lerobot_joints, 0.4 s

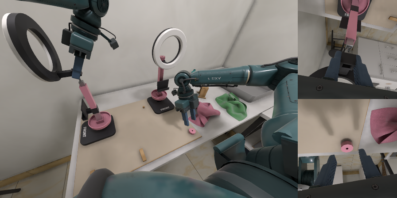R joints 108 68 -119 116 -76 99 31, 304 -338 77, -44 -11 -89, 26 -97 -1, 45. L joints 135 -8 -128 59 129 -108 135, 485 61 321, 0 51 -86, -100 1 0, 25. Torso joints 289. Base. Head -24 40. Camera 108 -34 466, 70 -31 -64, -40 -92 0
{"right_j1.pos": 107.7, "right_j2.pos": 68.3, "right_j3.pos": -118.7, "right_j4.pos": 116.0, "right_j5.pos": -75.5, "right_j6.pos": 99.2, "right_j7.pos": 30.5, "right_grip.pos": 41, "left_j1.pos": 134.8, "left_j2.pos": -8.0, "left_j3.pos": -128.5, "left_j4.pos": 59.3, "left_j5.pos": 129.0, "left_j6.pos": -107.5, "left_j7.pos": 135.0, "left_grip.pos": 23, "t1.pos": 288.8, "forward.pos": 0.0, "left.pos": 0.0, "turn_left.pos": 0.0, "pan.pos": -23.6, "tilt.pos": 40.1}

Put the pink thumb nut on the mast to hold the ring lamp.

{"right_j1.pos": 106.4, "right_j2.pos": 68.7, "right_j3.pos": -119.4, "right_j4.pos": 116.8, "right_j5.pos": -77.0, "right_j6.pos": 98.0, "right_j7.pos": 31.0, "right_grip.pos": 41, "left_j1.pos": 134.6, "left_j2.pos": -7.8, "left_j3.pos": -128.5, "left_j4.pos": 60.0, "left_j5.pos": 129.0, "left_j6.pos": -107.2, "left_j7.pos": 135.8, "left_grip.pos": 0, "t1.pos": 288.8, "forward.pos": 0.0, "left.pos": 0.0, "turn_left.pos": 0.0, "pan.pos": -23.6, "tilt.pos": 40.1}
